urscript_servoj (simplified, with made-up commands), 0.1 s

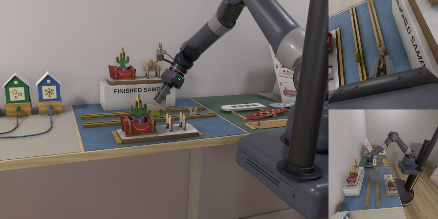R joints -12 59 65 42 57 78, 608 244 58, 0 57 -82, 100 0 -1, 17. Torso joints 534. Base. Camera -540 629 371, 90 -32 -28, -33 -94 3
servoj([-0.2068, 1.0246, 1.1310, 0.7375, 0.9892, 1.3645])
rq_move(217)
set_torso([0.534])
set_base([0.000, 0.000, 0.0000])

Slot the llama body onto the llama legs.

servoj([-0.2229, 1.0527, 1.1213, 0.7489, 0.9649, 1.3609])
set_base([0.000, 0.000, 0.0003])
